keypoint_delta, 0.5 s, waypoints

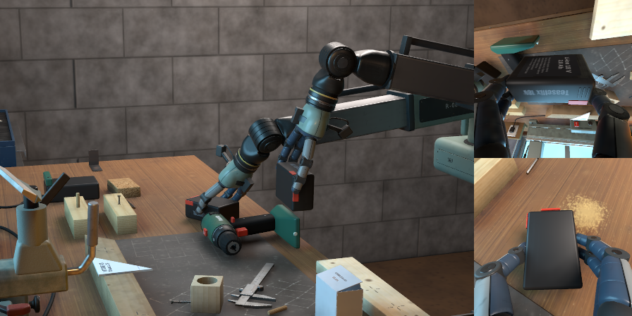R -54 505 1802, -48 77 43, 66 -1 75, 68, tips 0 -44 145, 12 40 147, -12 40 146. L 110 367 1531, -34 94 3, 12 7 -99, 109, tips 0 60 148, 12 -67 146, -12 -64 147. Camera 542, 0 21 98, 100 0 0

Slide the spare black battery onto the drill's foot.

R477374548567533394515557392t500530493i500474495m500474495 L467507616499498516503501486t500469500i500520504m500519502
